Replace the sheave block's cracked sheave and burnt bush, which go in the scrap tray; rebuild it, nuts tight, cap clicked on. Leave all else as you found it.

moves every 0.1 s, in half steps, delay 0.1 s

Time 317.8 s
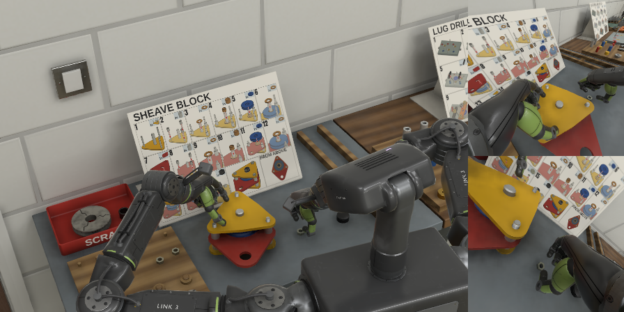C536 R523784564499600499457500590017t517524606i517569608m506543574r490540566l479539560e608726567 L476762557555584497495500400047t514496623i515411624m506456574r490460566l479461559e423743466

Rt500503500i500498500
R501498498500500500500t500501499i500497499m500500499 Lt501500500
R502498499t500506498i501493497m500500497r500500498l500500498
Rt500501500i500498500m500501500r499500500l501500500
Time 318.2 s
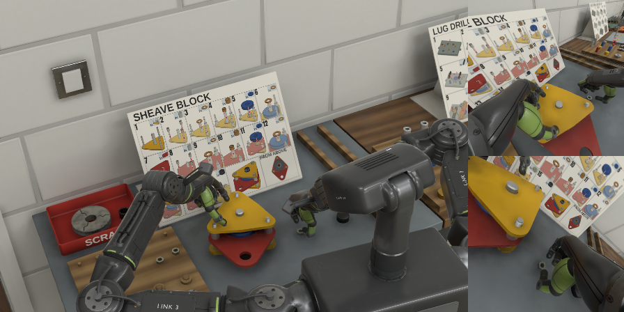C536 R523785564500600500456500590014t517525606i517566607m506543574r490540566l479539560e607726567 L476762557555584497495500400047t515495623i515411624m506456574r490460566l479461559e423743466

Rt501505499i501497499m500500499r500500498l500500499
Rt500499501i499504501m500500502r500500501l500500501
Rt500499501i499503501r500500501
hold
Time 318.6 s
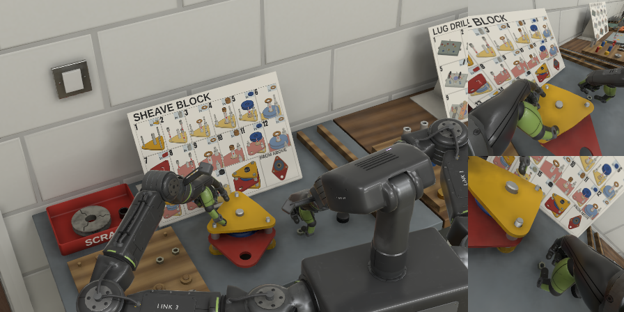C536 R523785564500600500456500590010t517528606i518565607m506543574r490540565l479539559e607726567 L476762557555584497495500400047t515496623i515411624m506456574r490460566l479461559e423743466

L504510499500502500500
L504522499500504500500
L504522499
L503516497
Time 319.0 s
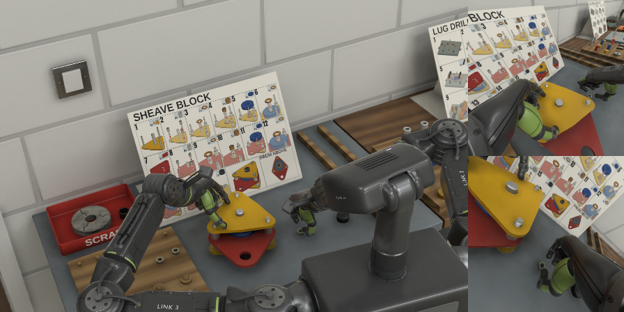C536 R523784564500600500456500590013t517527606i517567608m506543574r490540566l479539559e607726567 L476765557555584496493500400047t516496623i515411624m506456574r490460566l479461559e423744465

L503520497
L506524498t496500501
L506526498
L506528498
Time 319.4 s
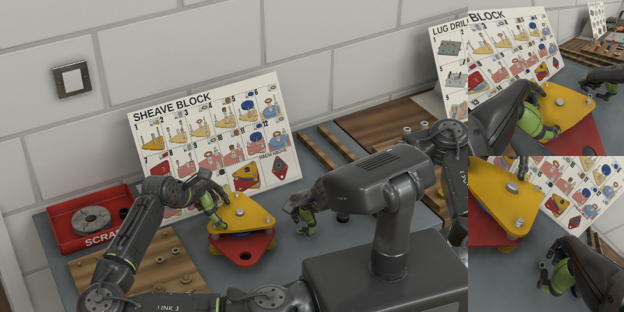C536 R524784564500600500456500590013t517527606i517567608m506543574r490540566l479539559e607726567 L475765557555583497493501400047t518496623i516411624m506456574r490460566l479461559e423744465

Lt495500500i497500500
L507530496
hold
Li496499499
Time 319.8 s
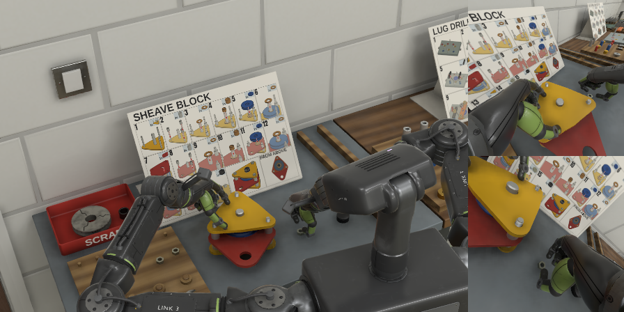C536 R524784564500600500456500590013t517527606i517567608m506543574r490540566l479539559e607726567 L475765557555583497493501400047t519496623i517411624m506456574r490460566l479461559e423744465

R502502501 Lt494500499
R502512501 L506532498t493500499
R502524501500498500500 L506532498i496500500
R501524502 L506532498t492500500
R501518502 Li495500500
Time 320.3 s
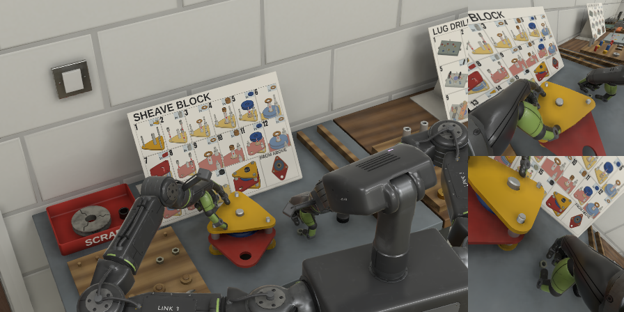C536 R524788563500600500455500589013t517527606i517567608m506543574r490540566l479539559e606728568 L476765557555583497493502400048t519496622i516410624m506456574r490460566l479461559e423744465

hold
Lt493500500i495500500
Lt494500500
hold
hold
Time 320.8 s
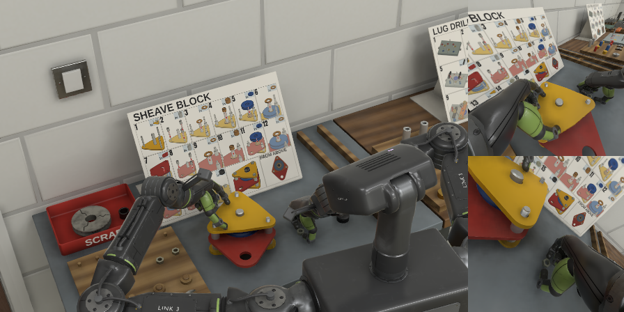C536 R524789563500600500455500589013t517527606i517567608m506543574r490540566l479539559e606729568 L476765557555583498493502400048t519496623i515411624m506456574r490460566l479461559e423744465

Lt494499501i496500500
R499502504
R498502507 Lt494498501
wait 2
Lt494498500
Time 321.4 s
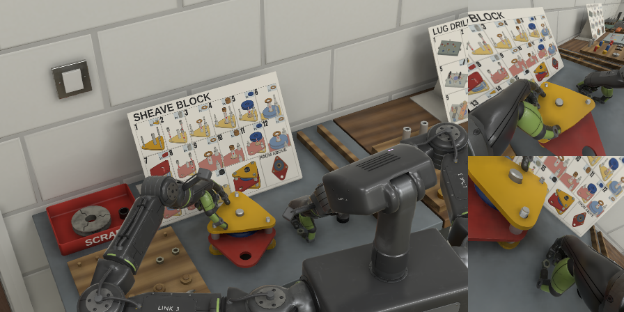C536 R524789564500600500455500589013t517527606i517567608m506543574r490540566l479539559e606729568 L476765557555583497493502400047t519496623i515411624m506456574r490460566l479461559e423744465

hold
Rt501505500i501495500 Lt494499500
Li495500500
Ri500495500
Rt500502500i501495500
